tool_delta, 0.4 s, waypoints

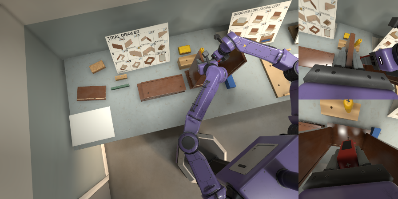R 395 933 476, -1 100 0, 84 0 55, 46. L 285 866 443, -10 70 71, 96 -11 24, 19. Base. Camera 2008, -1 97 24, 100 1 0

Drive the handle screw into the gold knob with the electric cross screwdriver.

R499499509500500500490 L501501496497500497481 B500500500
